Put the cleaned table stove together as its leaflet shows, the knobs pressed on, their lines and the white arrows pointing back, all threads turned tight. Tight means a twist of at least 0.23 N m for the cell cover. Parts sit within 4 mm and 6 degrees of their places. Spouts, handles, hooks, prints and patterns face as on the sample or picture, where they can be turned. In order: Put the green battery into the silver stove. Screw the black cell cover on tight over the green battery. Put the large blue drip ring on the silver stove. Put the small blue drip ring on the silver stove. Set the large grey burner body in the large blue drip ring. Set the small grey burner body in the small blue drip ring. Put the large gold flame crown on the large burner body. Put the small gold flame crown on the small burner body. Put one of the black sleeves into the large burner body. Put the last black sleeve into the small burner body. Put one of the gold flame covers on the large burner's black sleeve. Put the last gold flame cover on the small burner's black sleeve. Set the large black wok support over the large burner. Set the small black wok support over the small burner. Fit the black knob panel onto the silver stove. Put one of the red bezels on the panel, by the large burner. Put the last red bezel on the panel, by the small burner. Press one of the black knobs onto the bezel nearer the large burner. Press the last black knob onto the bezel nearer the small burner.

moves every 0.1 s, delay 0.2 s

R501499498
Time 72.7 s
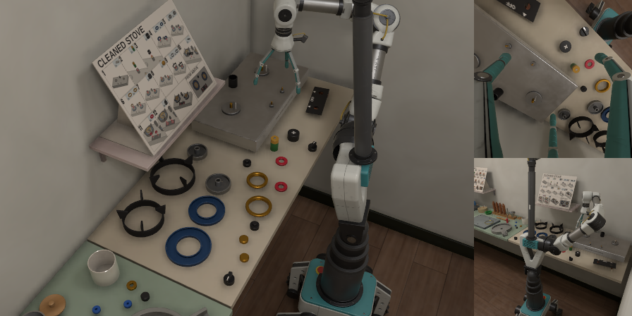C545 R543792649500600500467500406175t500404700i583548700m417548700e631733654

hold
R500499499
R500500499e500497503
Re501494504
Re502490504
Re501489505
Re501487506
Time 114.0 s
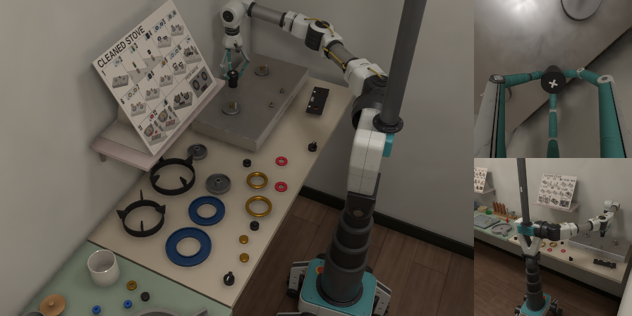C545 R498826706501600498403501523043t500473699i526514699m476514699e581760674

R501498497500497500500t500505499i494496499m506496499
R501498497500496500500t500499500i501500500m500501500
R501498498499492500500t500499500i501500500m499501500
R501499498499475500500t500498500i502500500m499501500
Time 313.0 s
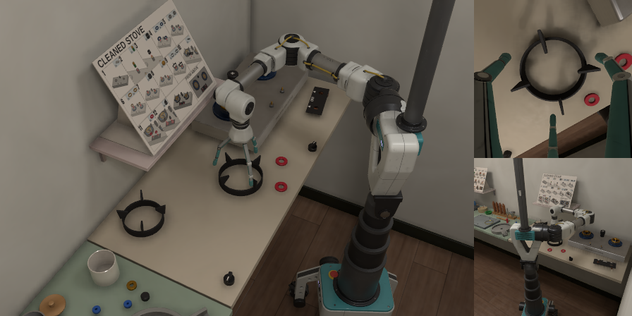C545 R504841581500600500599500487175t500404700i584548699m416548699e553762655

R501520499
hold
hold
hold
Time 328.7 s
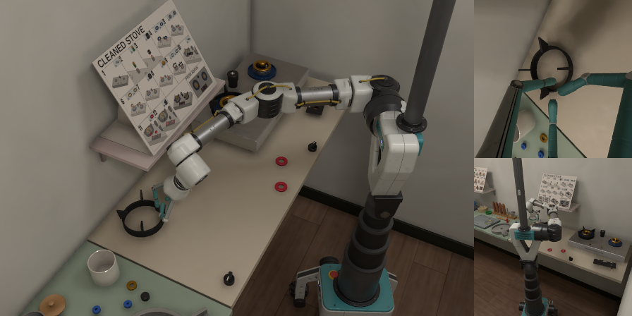C545 R434831527452584525574555461008t500500699i513508646m486508646e526759577

R496537502
R496540503
R498537503500499500500
R499529501
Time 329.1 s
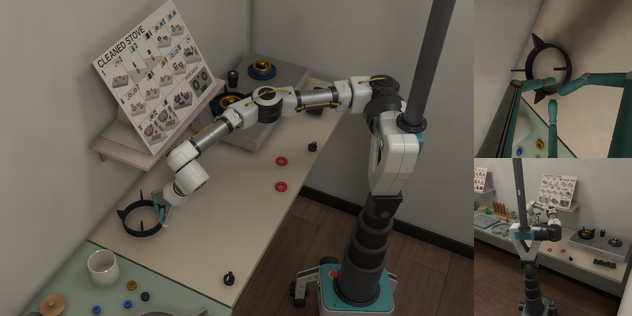C545 R433840527452584526574555461008t500500700i513508646m486508646e526763576

R501524500
R504517499
R507510498
R512503498
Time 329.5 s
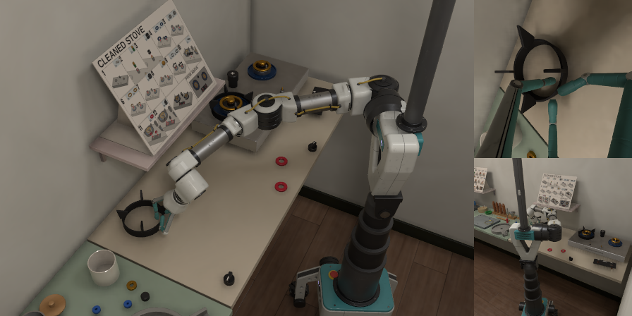C545 R432850528452584525574554461008t500500700i513508646m486508646e527769574

R518500499
R525499500
R532499501
R539498501t500502499
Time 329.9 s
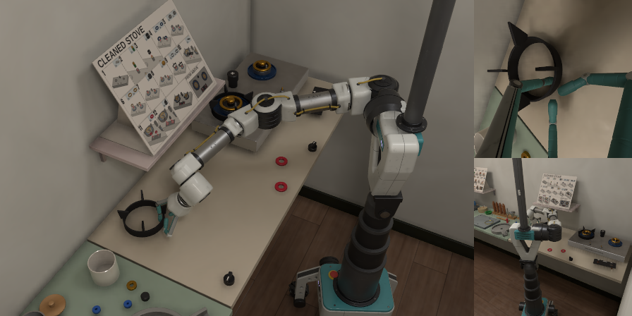C545 R436852528451584525574555461009t500498700i513508646m486508646e527770577

R543498500t500503499
R545499500
R545499500
R545499500t500502500
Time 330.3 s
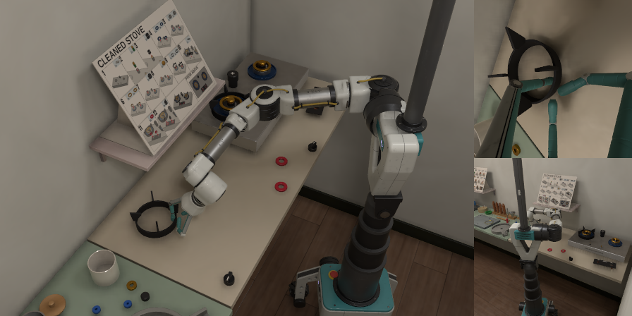C545 R448852528451584525574555462008t500499700i513508646m486508646e526768585

R546499501
R546499500e500494511
R546499500t500503499
R546499500
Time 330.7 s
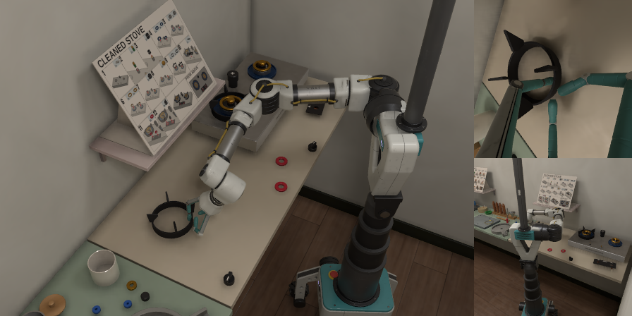C545 R462852529451584525574555462008t500499700i513508646m486508646e526766591

R546499500
R545499500
R545499500
R543499499t500502499
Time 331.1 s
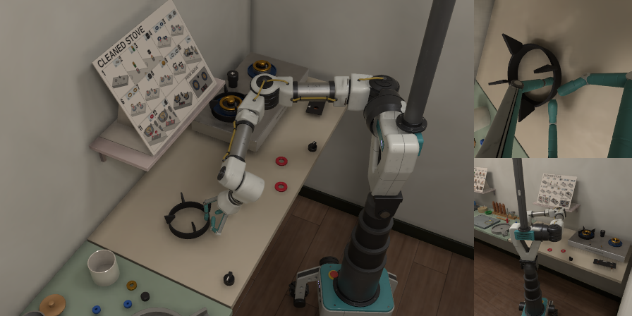C545 R477852529451584525574555461008t500500700i513508646m486508646e526765595

R539499499
R532499499t500502498
R525499500
R516494500
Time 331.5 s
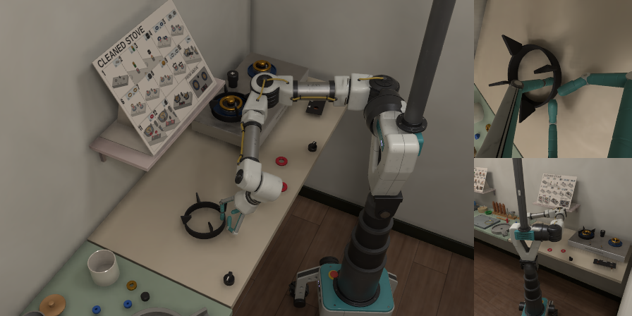C545 R490852529451584525574555461008t500501700i513508646m486508646e526764596

R507486500t500501500
R501472499
R500457499t500500501
R500452499t500499501
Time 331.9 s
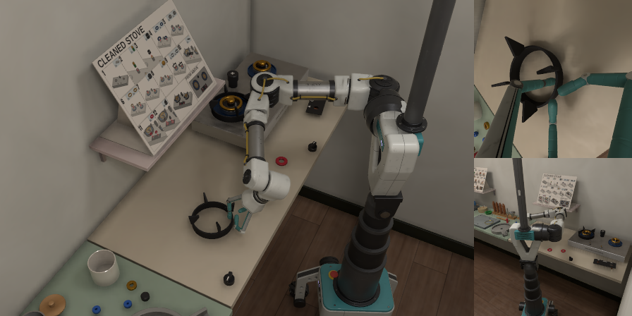C545 R495850530451584525574555461009t500502699i513508646m486508646e526764597

R500455499t500498501e502473504
R501468499
R501481499
hold
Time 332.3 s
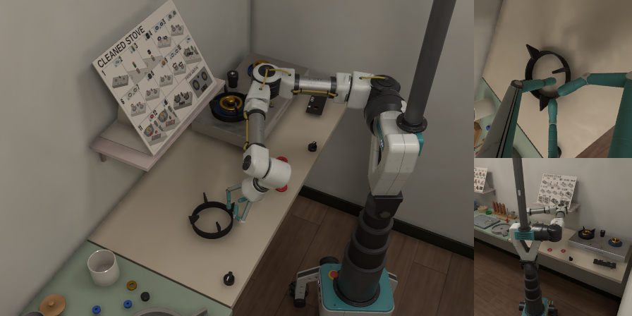C545 R495836530451584525574555461008t500500700i513508646m486508646e527757598

hold
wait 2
Rt500495502i502501506m499501506
Rt500472507i513508528m487508528
Rt500439507i539522548m462522548
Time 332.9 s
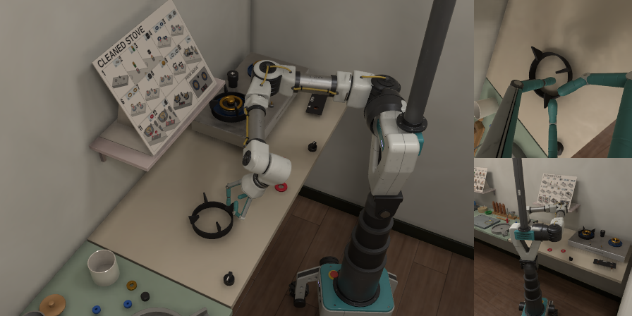C545 R495833530452584525574555461008t500500700i513508646m486508646e527753598

Rt500425499i555531542m445532542
Rt500439492i545526521m455526521
Ri523514504m476514504
Ri512507499m488507499
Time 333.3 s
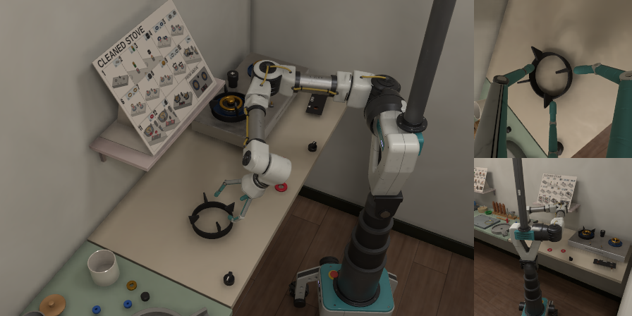C545 R495833530452584525574555461115t500435707i556532696m445532696e527753598

hold
hold
R501492499t500505500i495497500m504498500
R500485499500500499500i495497500
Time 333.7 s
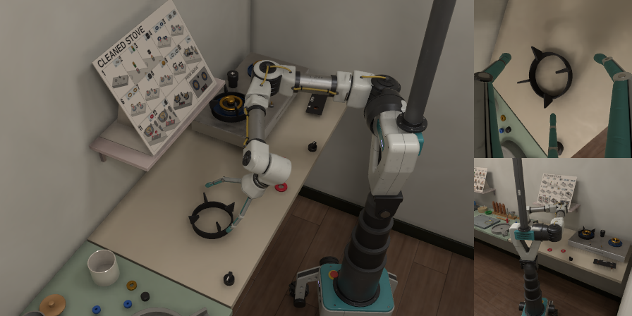C545 R495833530452584525574555461175t500404700i583548699m417548700e527753598

R497478499498500496500i496498500m504498500
R493475500496499492500t500504500i497498500m504498500
R486478501494499487500m503498500
R480482501492498483500t500506501i490494502m509495502
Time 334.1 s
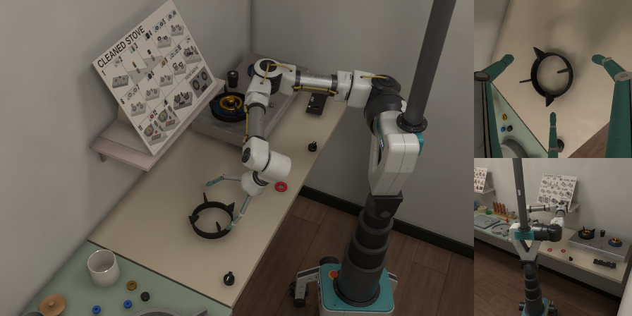C545 R494829529453585525575553461168t500409700i578545699m421546700e527752599

R475490501491497481500t500500499i499500500m500499500
R472495501490497481500t500506501i493496502m507496502
R471501501490497481500t500499499i505503499m496502499
R473506501490498481500
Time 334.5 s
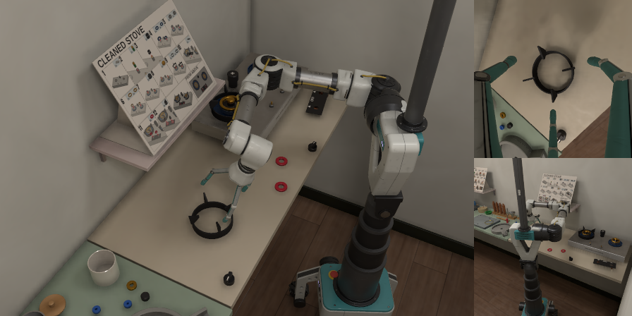C545 R490824530468593517584537459154t500414700i571541701m428542701e528752605

R477512501491498482500
R482518501491498484500t500499500m499501499
R488520500494498488500
R494520500496499493500
